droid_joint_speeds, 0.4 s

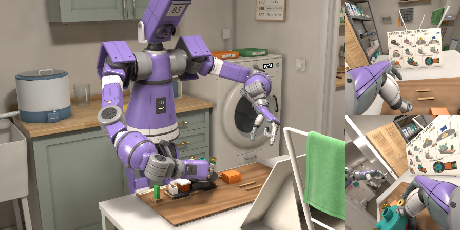R joints 62 28 -64 44 141 -73 -26, 484 -72 117, -58 74 -34, 79 62 0, 8, tips 15 31 124, 15 64 125, 7 44 70, -10 41 62. L joints 57 64 -58 116 45 -53 80, 483 194 165, 12 -46 -88, -97 -25 0, 45, tips 15 -6 125, 15 -88 126, 6 -44 74, -10 -40 66. Torso joints 535. Base. Camera 1665 -889 665, -84 49 -24, 51 86 -3

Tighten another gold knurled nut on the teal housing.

[-0.46, 0.50, 0.23, 1.11, -0.11, 1.10, 0.44, 1.00, 0.000, 0.000, 0.000, 0.000, -0.001, -0.003, 0.000, 0.000, -0.009, 0.000, 0.003, -0.008, 0.01, 0.00, 0.00, 0.00, 0.00, 0.00, 0.00, 0.53, 0.000, 0.000, 0.000, 0.000, 0.000, 0.000, 0.000, 0.000, 0.000, 0.000, 0.000, 0.000, -0.002, 0.000, 0.000, 0.000]
